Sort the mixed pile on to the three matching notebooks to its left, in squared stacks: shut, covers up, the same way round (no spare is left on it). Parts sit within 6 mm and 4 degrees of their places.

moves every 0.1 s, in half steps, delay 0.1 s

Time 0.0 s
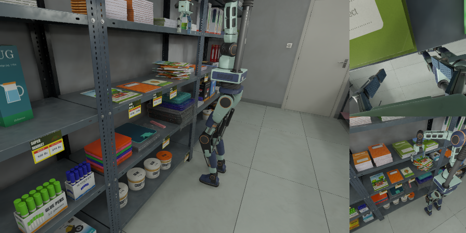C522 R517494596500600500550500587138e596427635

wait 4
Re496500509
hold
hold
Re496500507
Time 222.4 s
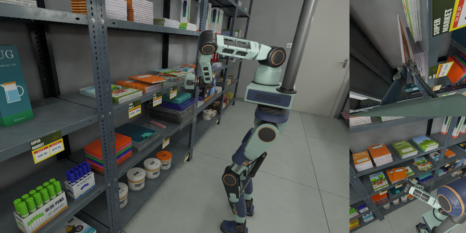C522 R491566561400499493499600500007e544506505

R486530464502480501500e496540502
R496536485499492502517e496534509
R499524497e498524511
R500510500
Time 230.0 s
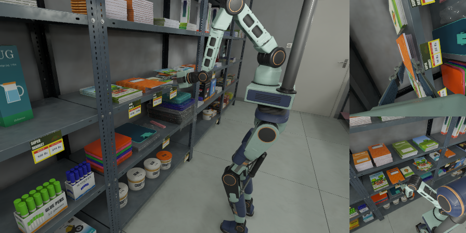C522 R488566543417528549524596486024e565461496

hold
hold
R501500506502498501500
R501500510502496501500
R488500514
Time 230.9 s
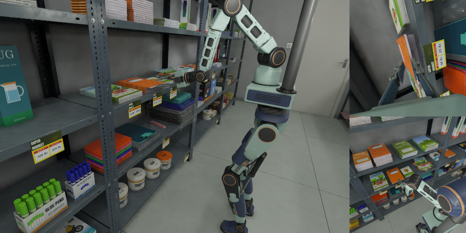C522 R482566547416527548524596487024e563463498

R467500517500502500500
R481498511
hold
hold
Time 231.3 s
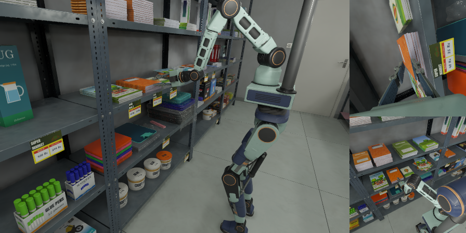C522 R476566550417527549523596486024e562464499

R500500500
R504498501
R532484507498500496500
R558468517496500492476
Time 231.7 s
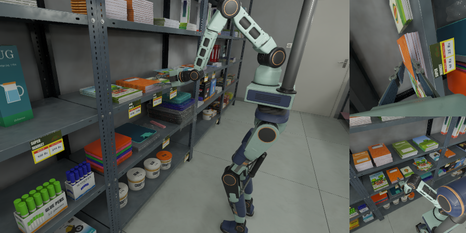C522 R478565550417528548524596486024e564461500

R562462548494502491500
R552468578492502487500
R547472592491502484500
R548472590493504486500e552452552
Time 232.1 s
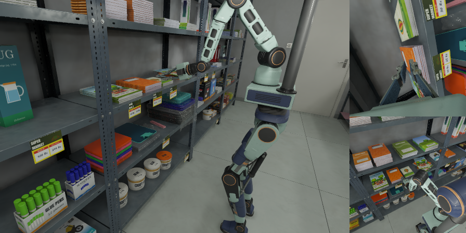C522 R490558562420537548532593481000e575449511

R548472587493504486500e553458547
R548474587492502487500e553464547
R548474590494502491500
R550476591497504493500
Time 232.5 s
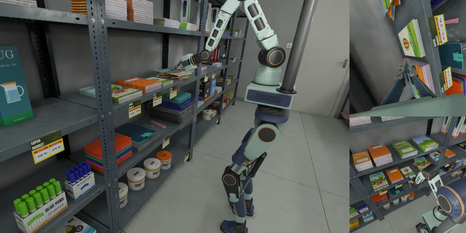C522 R502551584426548547541588474000e586441522

R548480590
R549482593500504500500
R547486592502504504500
R549488593506504506500
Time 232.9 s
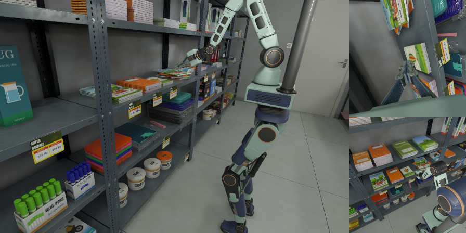C522 R512548602427549548541587473000e592439532

R549492593508504510500e496514545
R548494594508504513500e486522550
R547496592511504517500
R549498593514504519500
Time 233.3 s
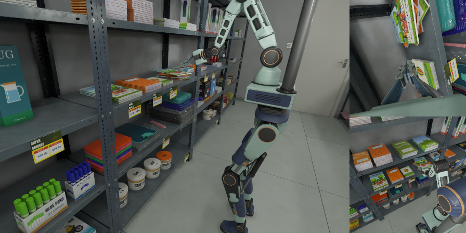C522 R522546622425540552533592477000e590443544

R549500593516504520500
R550500594516504520500
R549498593516504520500e488558576
R546498586514504519500e492558569
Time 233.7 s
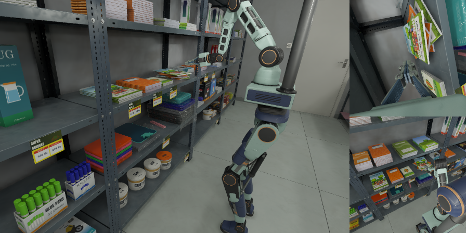C522 R533546642421523558518597487000e588454561

R528500552508502513500
R511500517
hold
hold
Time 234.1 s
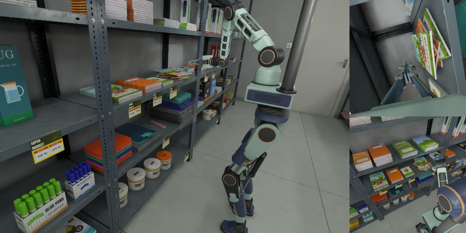C522 R538546651421514559511599492000e588459567

hold
hold
R466514523497488493500
R435530548493474486500
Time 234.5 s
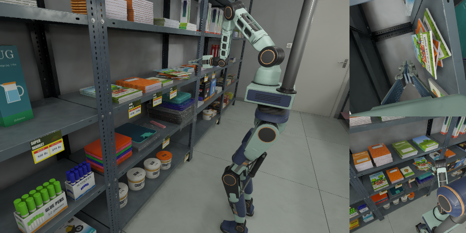C522 R537546652420514558511599491000e587460568

R424540560489468483500e488552540
R426536557491470482500
R426534554493470481500
R430534554495472482500
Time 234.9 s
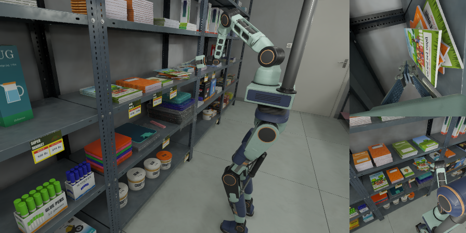C522 R520554664411528537526596489000e585473578

R435534555496474485500
R438530550496476485500
R454536537499482487500
R468546522500490493500
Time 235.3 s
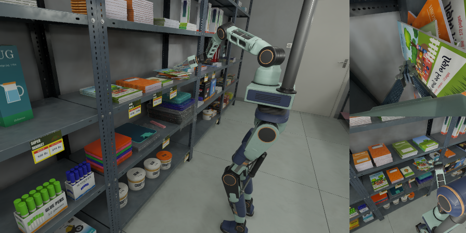C522 R506562675410540516540591493000e585494588

R488538499
R503516473
R509510453
R511510447e480456472
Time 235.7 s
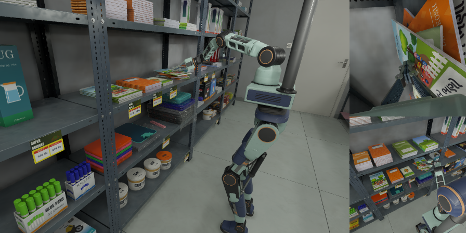C522 R504567671410541515541591494000e584494587

R513510448
R513510448
R509510461
R504510479
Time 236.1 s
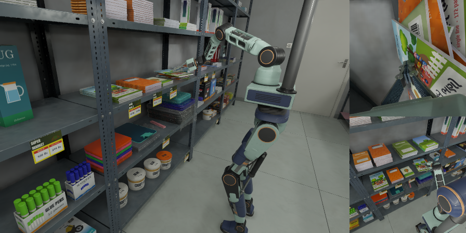C522 R507567663410541515540591494000e581485582

hold
hold
R499484497
R504460493498500499524
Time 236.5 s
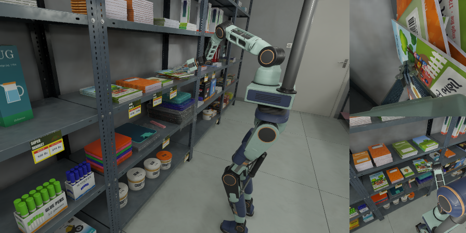C522 R507566661410541515541591494000e581484581

R530462469502510508500
R558486445503520517500e509436468
R570500434504526519500e508446469
R573502433506528521500e509458475
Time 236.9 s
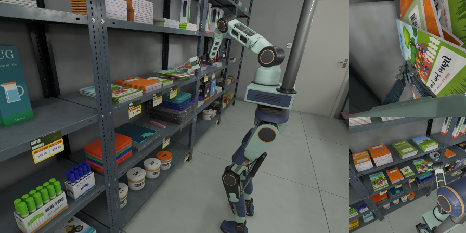C522 R518561652409532528530595491000e583471575

R570502434507526522500e507474486
R569504436508524520500e503490495
R566510441510524521500e497510508
R560520446512522522500e492538523
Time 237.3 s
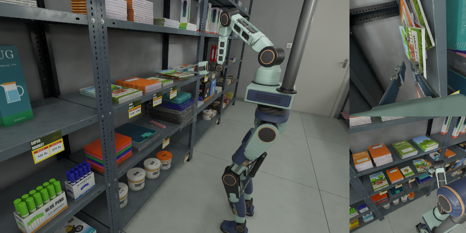C522 R532561640413518545516598492024e584468573

R536544468512514522500e484578542
R510562492511506519500
R488544511508502513500
R476514518
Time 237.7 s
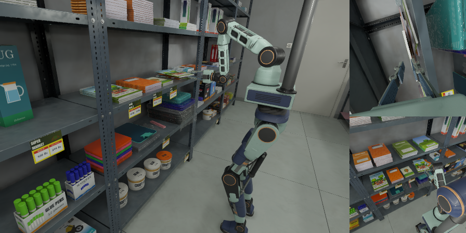C522 R537570634416501554501600499024e581485581

R468500519
R467500521
R467502521
R471500519498500499476
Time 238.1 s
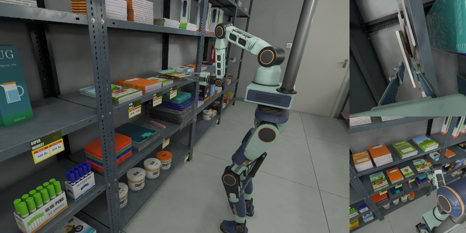C522 R530571639416499554500600501024e580486581

R482500512
R495500504
hold
R501494498
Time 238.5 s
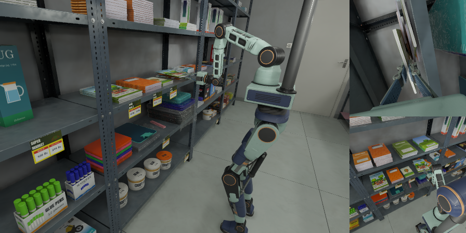C522 R527571641416500554500600500007e580486581

R501476498502500501500
R500460500502500504500e501474488
R500468500
hold
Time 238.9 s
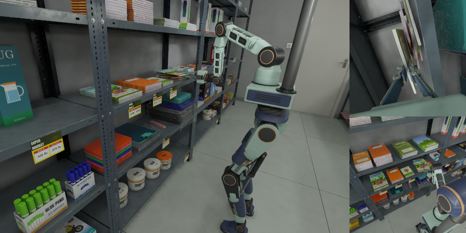C522 R527566641416500554500600500007e580481578

R500496500
hold
hold
R500498500503500502500
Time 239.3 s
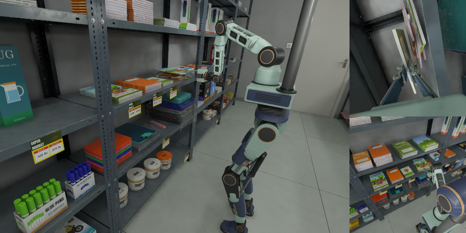C522 R527565641416499554499600500007e580481578

R488498478505498503500
R467496437502496504500
R453496408
R450494402502496501500e466486458
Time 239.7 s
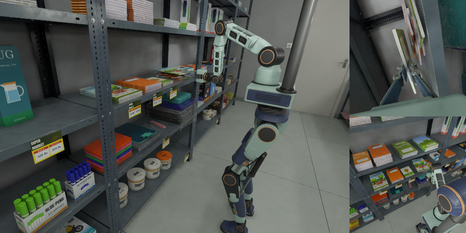C522 R523565632415498553498600501007e577479575

R451496405502494501500e466492458
R450496406502492504500e468496464
R451496405e468498464
R452498403502494501500e471496461
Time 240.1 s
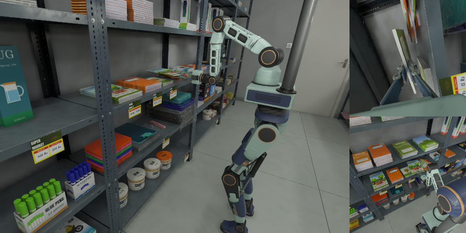C522 R512564611414498551498600501007e570477565

R450496402502492501500e470496458
R449496403502492504500
R450496402502494504500
R452498403501494503500
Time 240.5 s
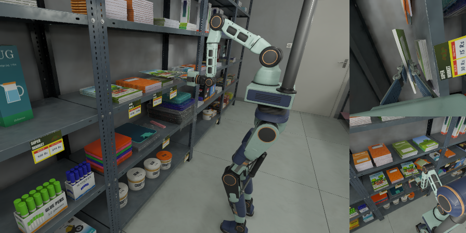C522 R501564590412498548498600501007e563477556

R452498406501494503500
R451498407502494501500e474504452
R450498402502492501500e473504446
R452496403
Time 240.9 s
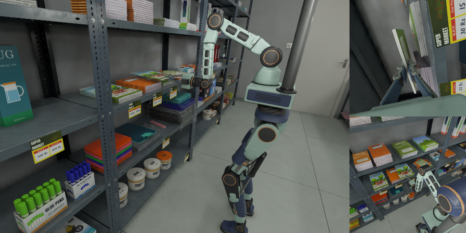C522 R490564569411499545499600501007e558477545

R452498403502494504500
R452498403501494503500
R452498406501494503500
R452496406501494503500
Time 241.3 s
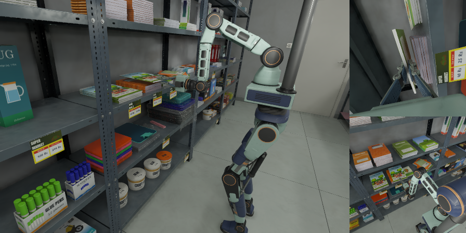C522 R480564547409498542498600501007e554480535

R452498403502492501500
R452498403
R452496403501494503500
R452498403501494503500
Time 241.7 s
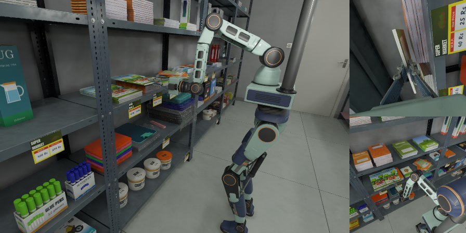C522 R469564526408498539498600501007e550483525

R455500405502494501500
R453498404502494504500
R454506407501494503500
R459522417502494501500
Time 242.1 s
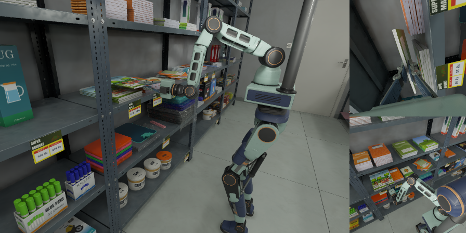C522 R458564505407498536498600501007e547489514

R471534442
R486544471
R497536493500500500517
R502516501
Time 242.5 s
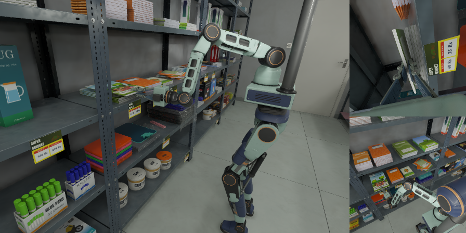C522 R453573494406498535499600501007e545498508

hold
hold
hold
hold
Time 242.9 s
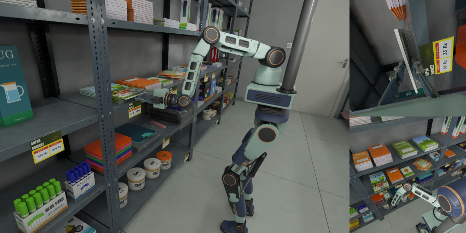C522 R453573494406498535498600501024e545499508

R512502496
R535502487498500499500
R553500478
R558500478499500497500
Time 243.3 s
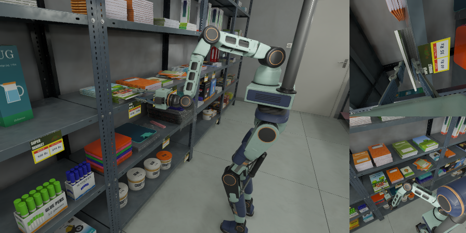C522 R458573493406499534499600500024e545497508

R542496484497502493500
R514486493494508487500
R496482499492512480500
R490480501491512477500
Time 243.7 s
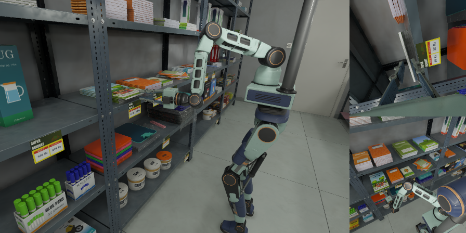C522 R465572490408507538507600497024e547491508

R490482501489512476500
R490482501488512478500
R494486501491510484500
R498492499496504492500
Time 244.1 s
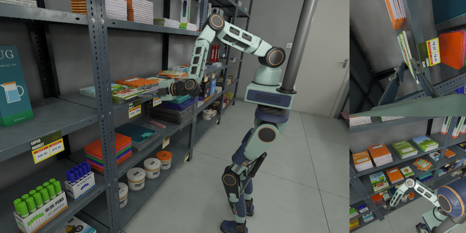C522 R463568490414525545522597488024e549483511

hold
hold
R493500496
R488500492500498500500
